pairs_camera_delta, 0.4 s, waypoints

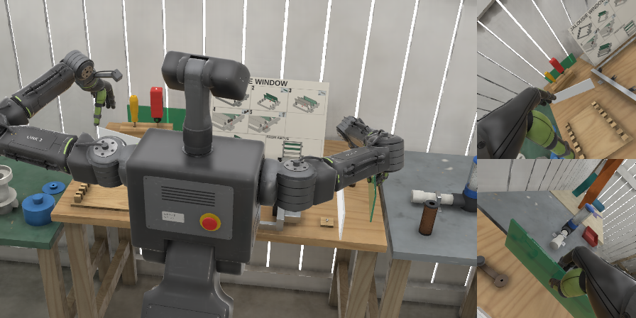R 435 66 1933, -3 85 53, 100 -1 8, 0, tips 16 39 124, 20 56 126, 5 53 124, -12 49 122, -28 52 109. L -406 -138 1799, -3 86 52, -19 50 -84, 96, tips 15 12 123, 21 -106 124, 4 -106 125, -13 -107 122, -28 -104 102. Base. Camera 1134, 3 -85 -52

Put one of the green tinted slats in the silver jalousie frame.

R: position x=-7 y=-69 z=-41 rotation rx=+0.0 ry=+0.0 rz=+0.0 grip=+1 thumb thumb_x=+1 thumb_y=+20 thumb_z=-8 index index_x=-1 index_y=-13 index_z=-5 middle middle_x=+0 middle_y=-5 middle_z=-2 ring ring_x=+0 ring_y=-3 ring_z=-1 little little_x=+0 little_y=+0 little_z=+0 | L: position x=-1 y=+1 z=-1 rotation rx=+0.3 ry=-0.3 rz=-0.4
